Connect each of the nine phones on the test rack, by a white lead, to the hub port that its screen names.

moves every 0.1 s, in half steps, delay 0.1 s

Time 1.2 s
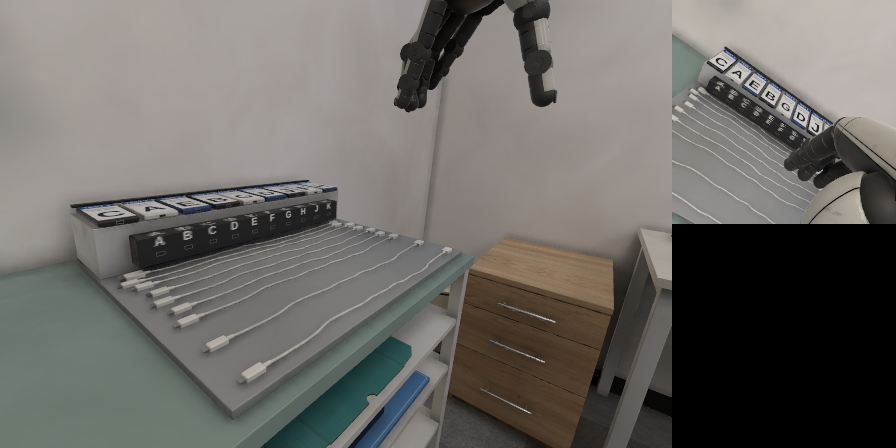C516 R539485354500600500428500569136t521485675i530648677m506649678r482650673l460647646e649402276

hold
B504500500
B513500501
R500500503 B525500503
B538500505
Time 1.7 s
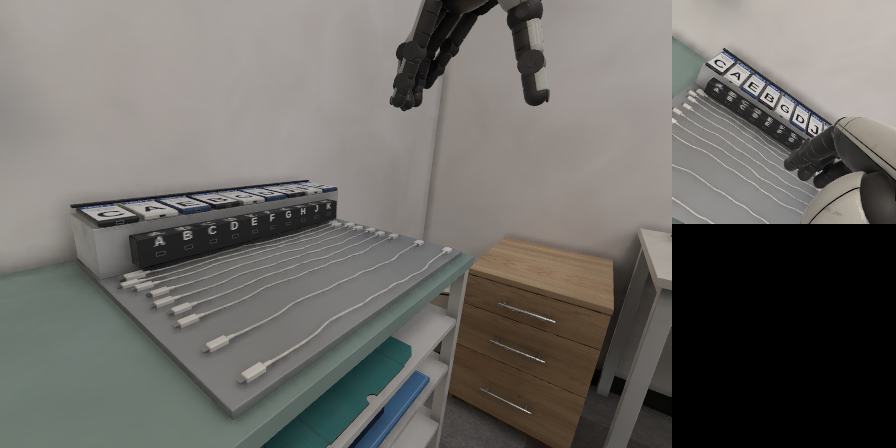C516 R535485357499600501428499569136t521484675i530648677m506649678r482650673l460647646e645402280

B548500506
B556500506
B561500507
B563500507
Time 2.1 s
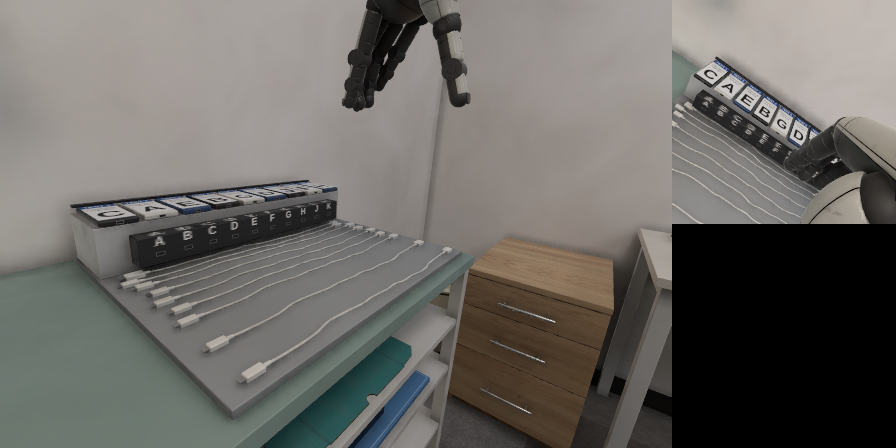C516 R516485372500600501426499567136t521484675i530648677m506649678r482650673l460647646e628402296

B562500507
B559500507
B554500506
B546500505
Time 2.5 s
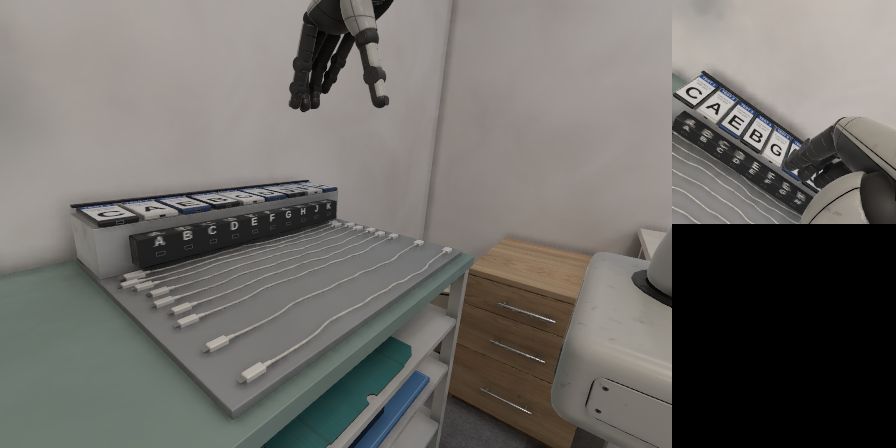C516 R495485387500600500425500566136t521484675i530648677m506649678r482650673l460647646e609402313

B534500504
B523500503
hold
hold
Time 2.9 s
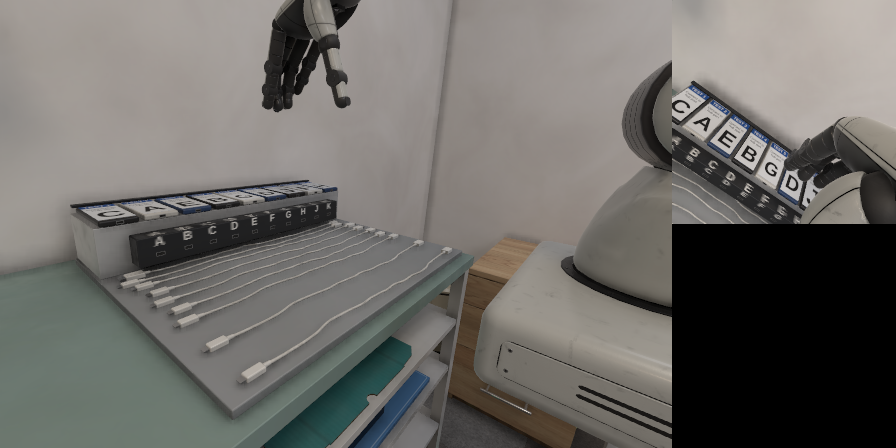C516 R486485393500600500424500565136t521484675i530648677m506649678r482650673l460647646e601402320

hold
hold
hold
Rm500499500
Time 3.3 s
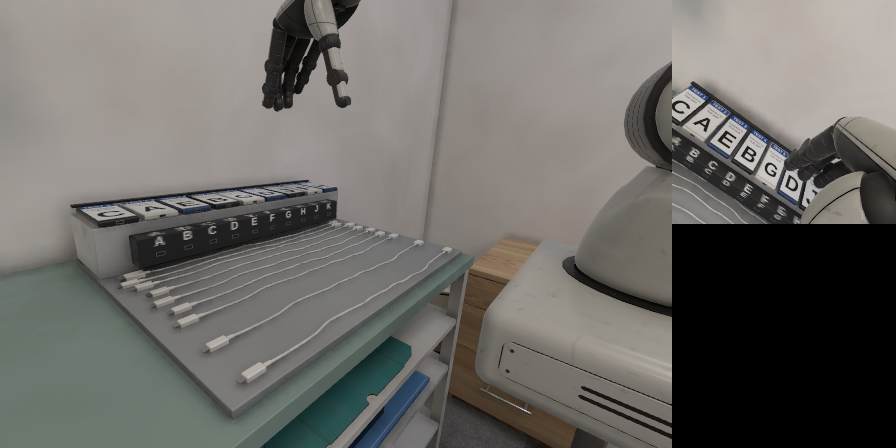C516 R487485393500600500424500565136t521484675i530648677m506649678r482650673l460647646e601402320

Ri498500500m500483501r500491501l500499501
Ri495500500m501438481r500454496l502475509
Ri493500499m502419447r502414462l507431500
Ri494500499m503437436r503423433l510412463
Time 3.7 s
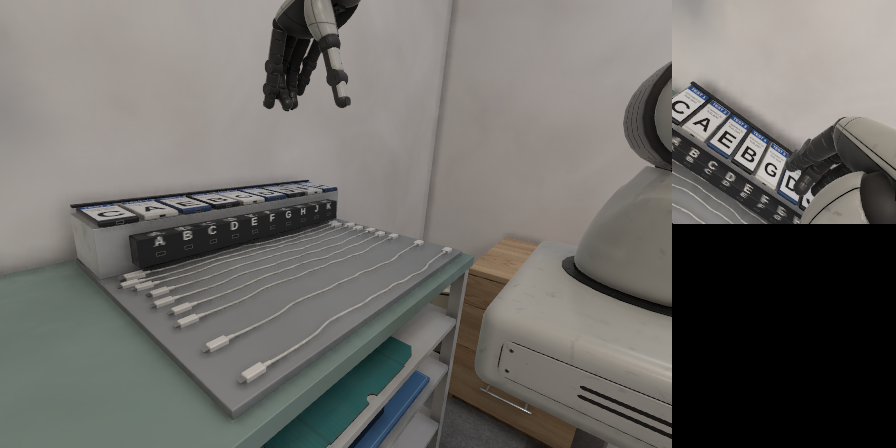C516 R487485393500600500424500565112t521484675i525648677m507588658r483599666l462617655e601402320

Rm502474452r503458429l507438435
Rr501491459l503478442
Rm500498491r501499486l500499472
Rm500500494r500500497l501500495
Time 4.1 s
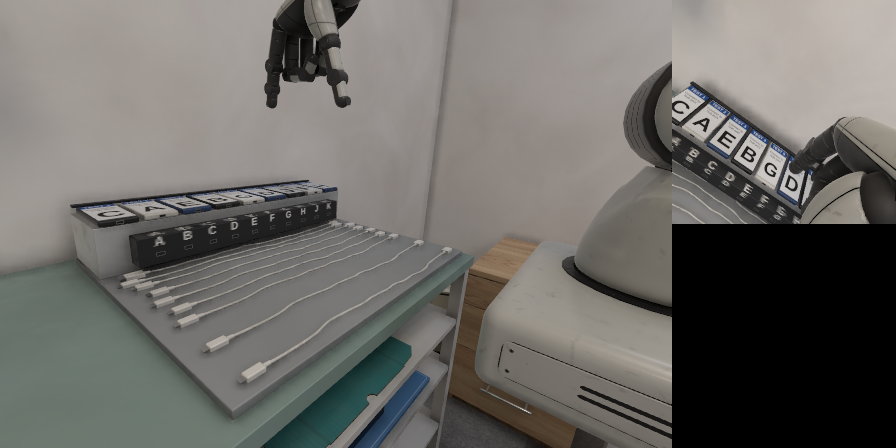C516 R487485393500600500424500565099t521484675i522648676m509562610r485557597l469555588e601402320

Rr500500497l501500497
Rt500503501i499489502l501501497
R501502501499502499500t500509501i499484502
R501506501497504500500t500511501i500482501
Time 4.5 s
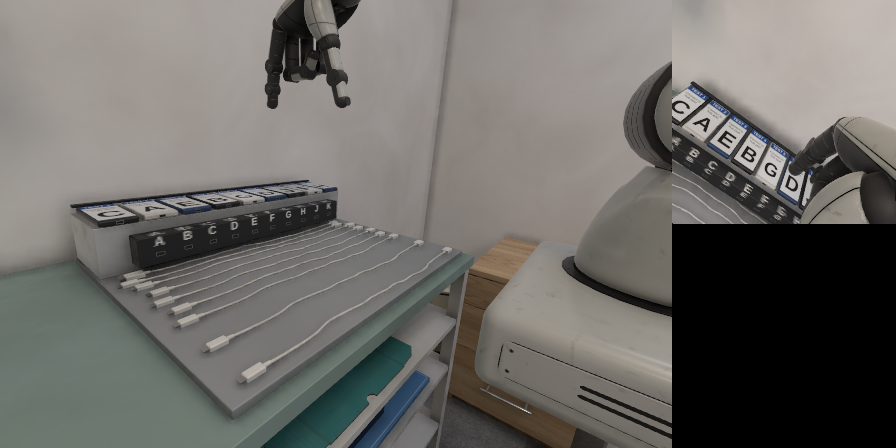C516 R487485393500600500424500565095t521486676i521642677m509562606r486557594l470555585e601402320

R501510501496508498500t500511500i500487500
R501516504494512497500t500512500i500488500
R500522506492514497500t500513500i500486500
R501524504492516497500t500513500i500487498
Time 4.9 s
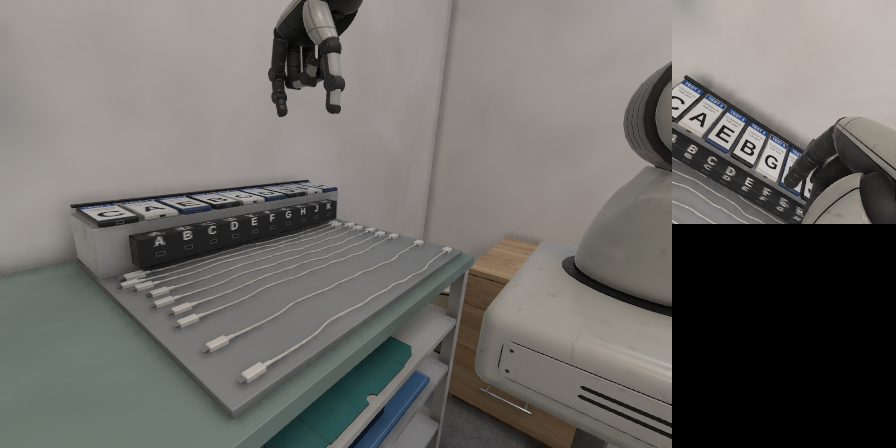C516 R487489393502600495430505571067t522503677i521621678m509562606r486557594l470555585e598401322

R503524506493518496500t500512500i500487491
R501524507493516496500t500512500i501487482
R500524506493516496500t500510498i502488482
R503524506493518496500t500510492i502490488
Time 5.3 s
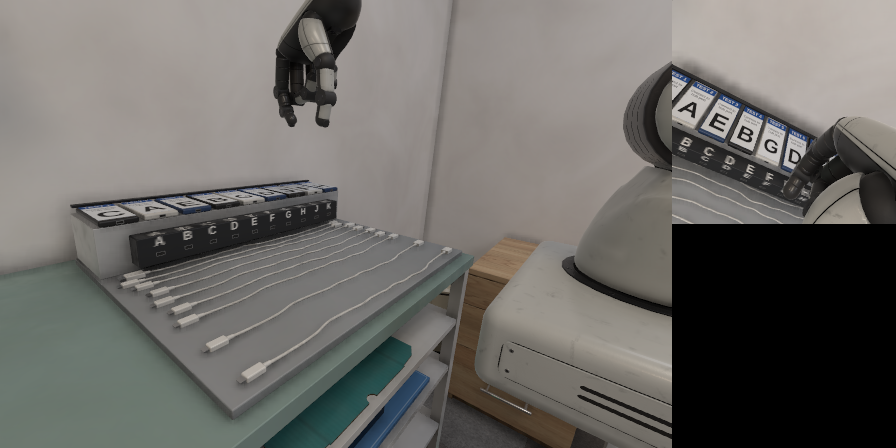C516 R487494394504599489441511580042t522518676i523602661m509562606r486557594l470555585e593401325

R503522506494518497500t501510484i502490496
R503524509496518496500t500508484i501491499
R503524509496518496500t501509486i501488500
R501524507496518496500t502511493i501494500
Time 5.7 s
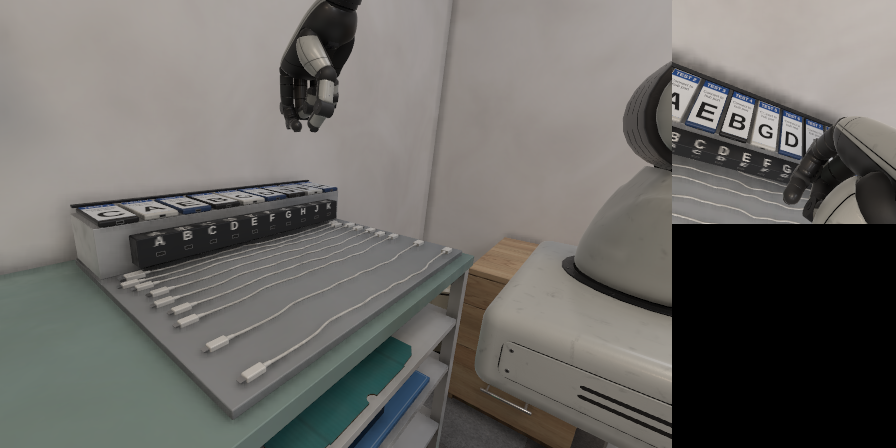C516 R487500395504599484453517587024t523530659i524591657m509562605r486557594l470555585e589401328

R504522507496518496500t502510496i501494500
R504524507496518496500t501507498
R504524510497518497500t500505499
R504524510499518496500t500507500
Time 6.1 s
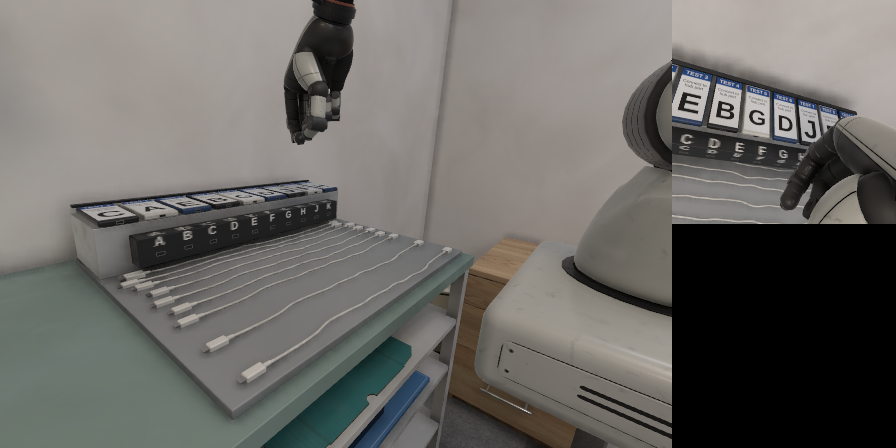C516 R488505397505598480464520591012t524540654i525585657m509562605r486557594l470555585e585401330

R504522510499520496500t500500499i500497499
R504522510499520496500t501505497i501492496m500500497r500501497l500500497
R504522510500518497500t500503500i500500499m500500501r500500501l500500499
R504522510502518496500t500505501m500500501r500500501l500500501
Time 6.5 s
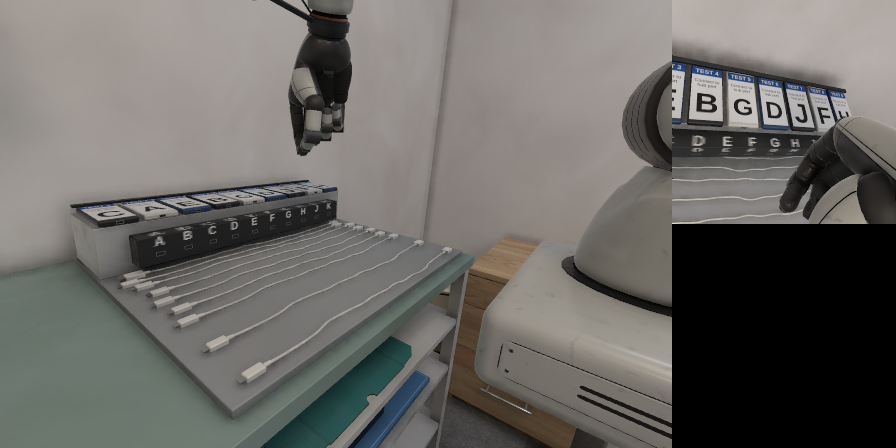C516 R488510399504597478480523595004t525546653i526581655m509562603r486557592l470556583e579401334

R505522509502518496500t500501501i500501501m500500501r500500501l501500501
R505522511502518496500t501505498i501494498m500500496r500501496l501501497
R505522511502520496500t500501500i500499500m500500499r501500500l501500500
R505522511500520497500i499503501m500500502r500500501l500500501
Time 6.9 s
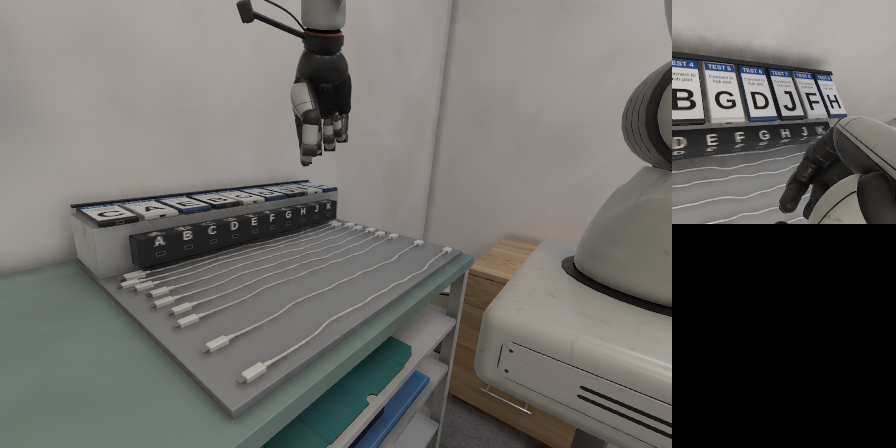C516 R489515401504597478493522597000t525550653i526580655m509562603r486558592l470556583e576402336

R505520511503518497500m500500503
R508522512503518497500l500500501
R505522511503518497500
R507520513504518496500
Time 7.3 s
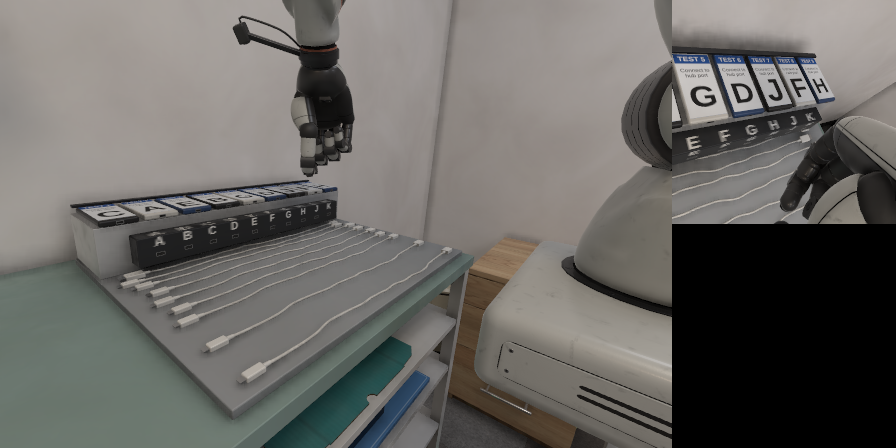C516 R490521404502598479510521597003t525549654i525584656m509562605r486557594l470556585e570403339

R507520513506518497500
R508520512506518497500
R508520512506518497500
R507520513506518497500
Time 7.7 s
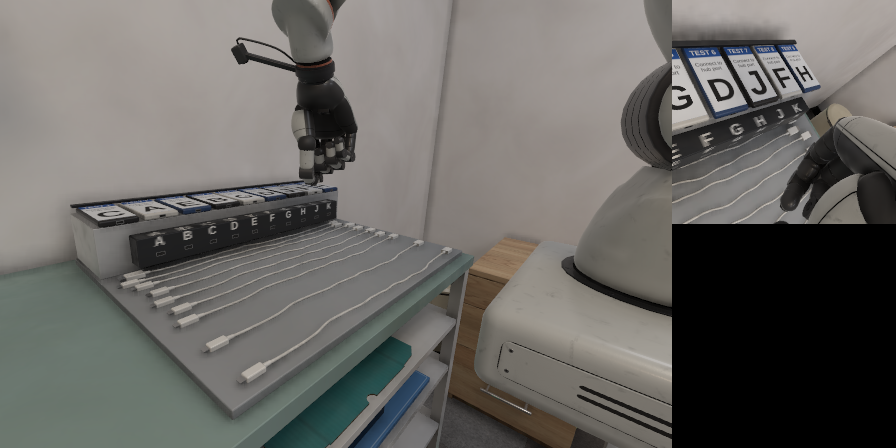C516 R491525407502598482524517596003t525549654i525584656m509562605r486557594l470556585e565405341

R505520514507518499500
R508518514509518497500
R508518514509518497500
R508520514507518499500
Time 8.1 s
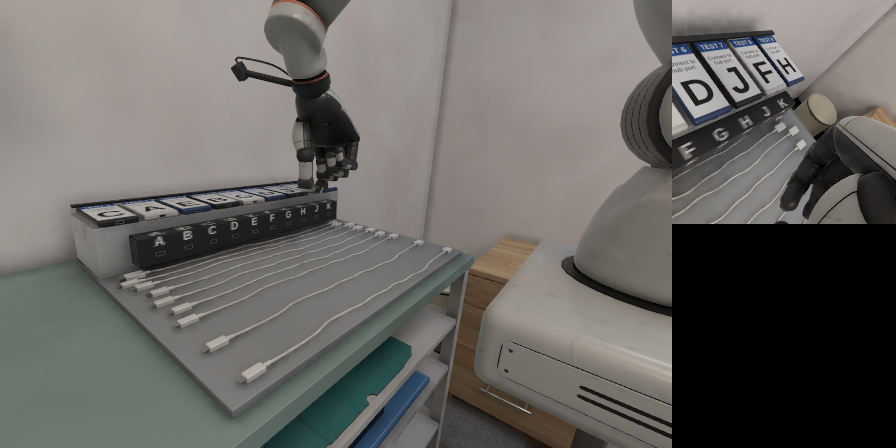C516 R492530411501599487537512592003t525549654i525584656m509562605r486557594l470556585e560407344

R508518514507518499500
R508518514510518499500
R508516514510516499500
R508516512510516499500
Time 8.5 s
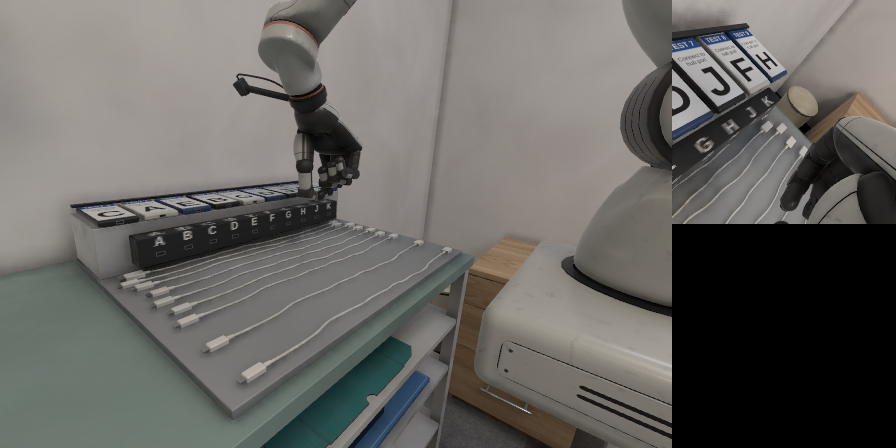C516 R493534414500600493549506587003t525549654i525584656m509562605r486557594l470556585e556409346

R507514513510514499500
R507512510507512499500
R505508506506508500500
R504504504504504499500
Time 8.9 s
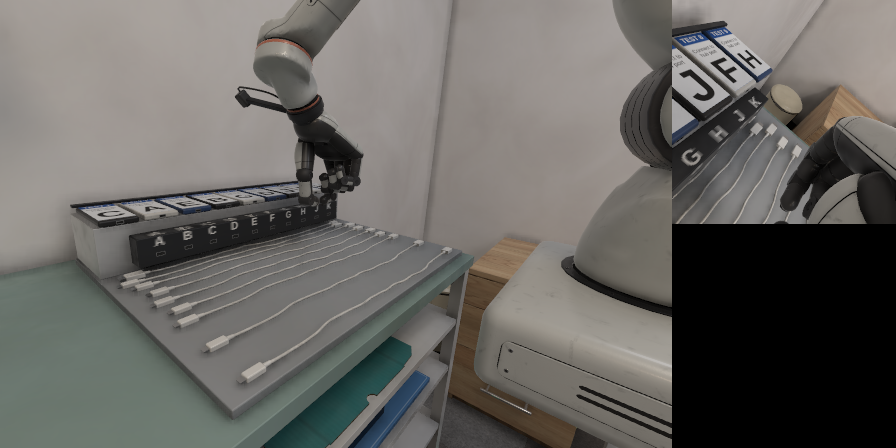C516 R494537417500600499557501582003t525549654i525584656m509562605r486557594l470556585e552410348

R504502502503502500500
hold
hold
hold
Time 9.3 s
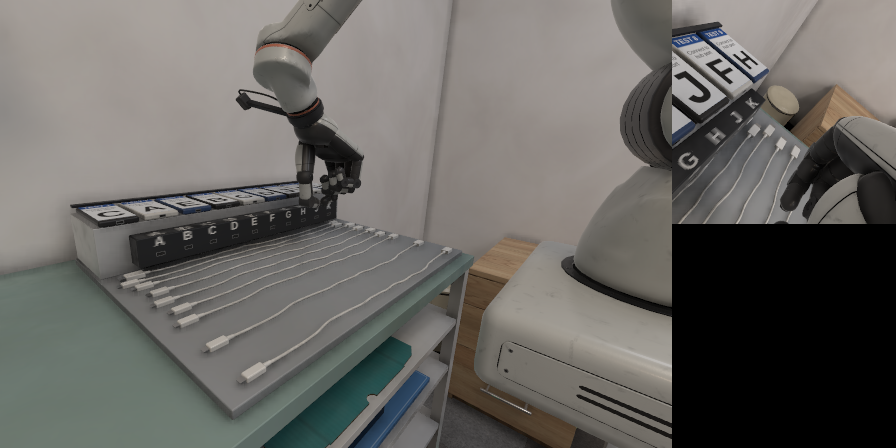C516 R495537417500600500558500582003t525549654i525584656m509562605r486557594l470556585e552411348

hold
hold
R504498499
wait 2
R503498500
R507500504500506500500
R511502509501512499500
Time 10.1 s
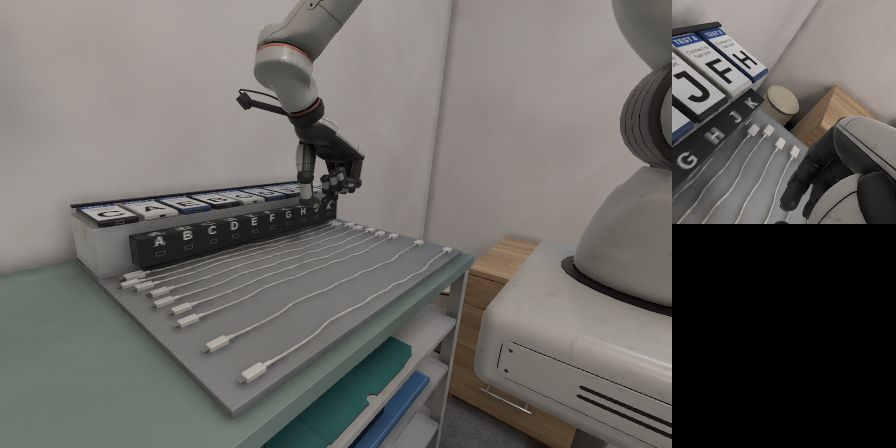C516 R495537417500600500558500581003t525549654i525584656m509562605r486557594l470556585e552411348

R518504516501522499500
R525506523501530499500
R529510525503532497500
R529510528503534497500
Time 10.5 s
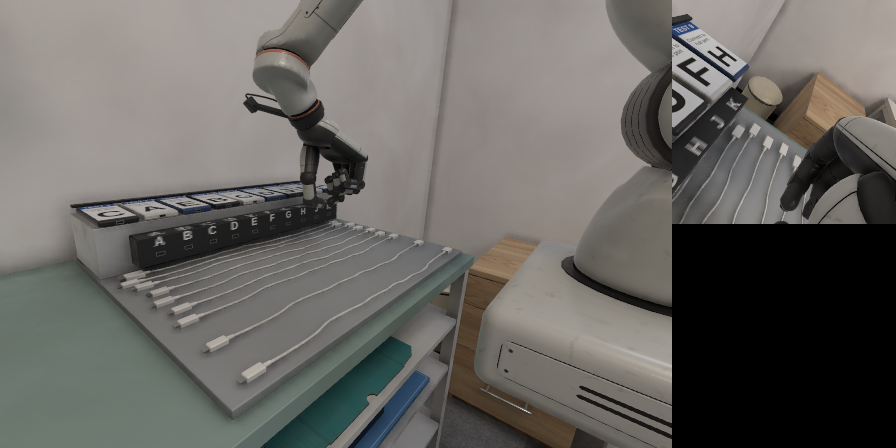C516 R499539421501600501572498569003t525549654i525584656m509562605r486557594l470556585e548414352

R529510528503536497500
R529508528502536496500
R530508526502536496500
R530510526502536496500
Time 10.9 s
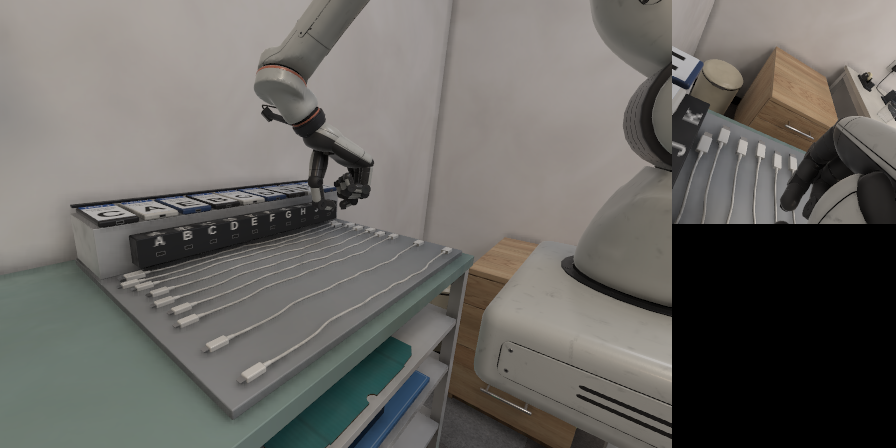C516 R505541427504600502588495547003t525549654i525584656m509562605r486557594l470556585e544418359

R532512525502536496500
R532512522502536496500
R532512522502536496500
R533510524500536497500
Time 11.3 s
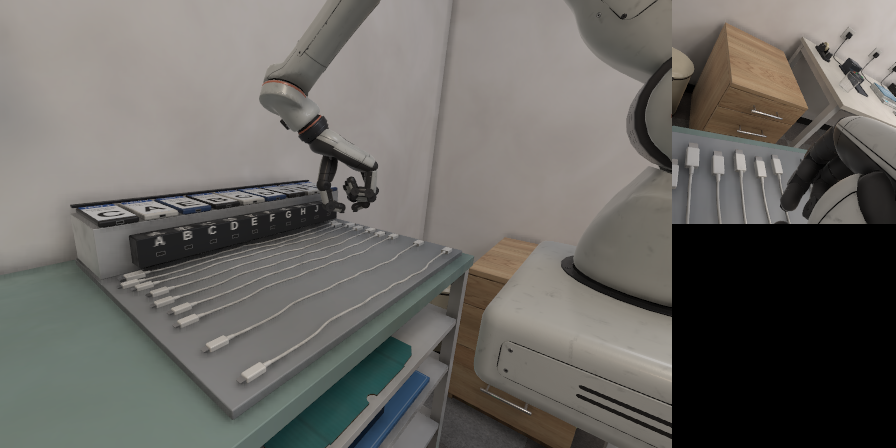C516 R512543433507600501597492521003t525549654i525584656m509562605r486557594l470556585e542424367

R533510524500534497500
R530512524500536497500
R528516524500536497500
R523518522499534496500
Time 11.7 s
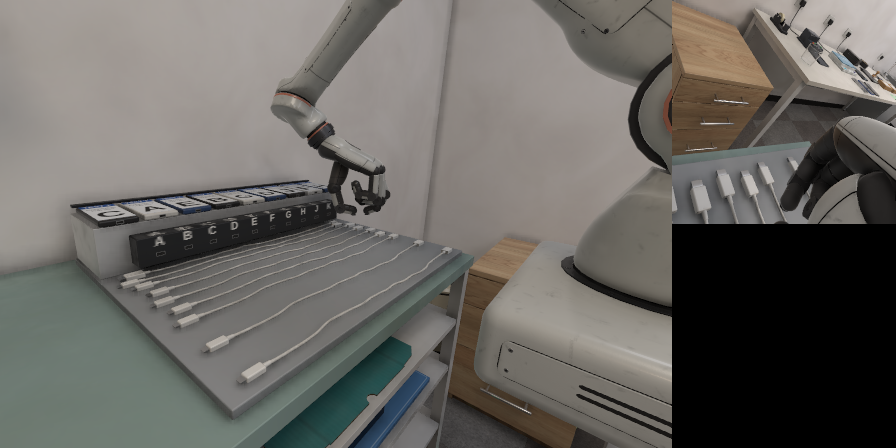C516 R519546438510600499599490493003t525549654i525584656m509562605r486557594l470556585e541431376

R515520519499534496500
R507522516500532497500
R504520513501524499500
R501512507500514500500
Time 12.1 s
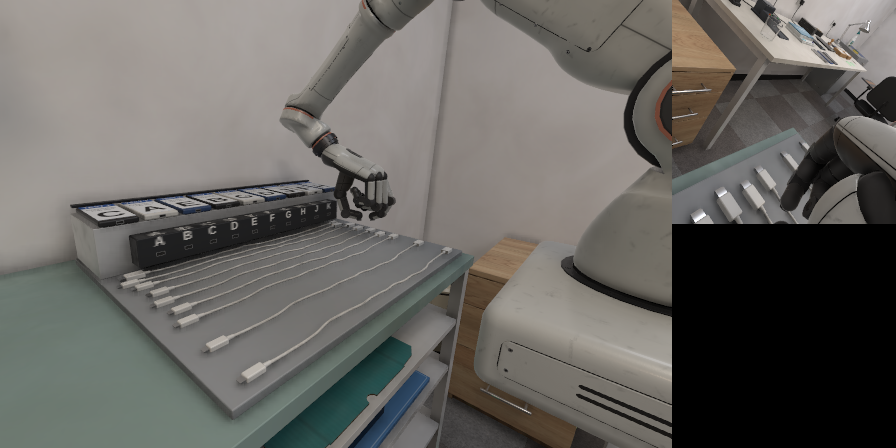C516 R522551442512599495594487469003t525549654i525584656m509562605r486557594l470556585e540440384

R501504501500506500500
hold
hold
hold
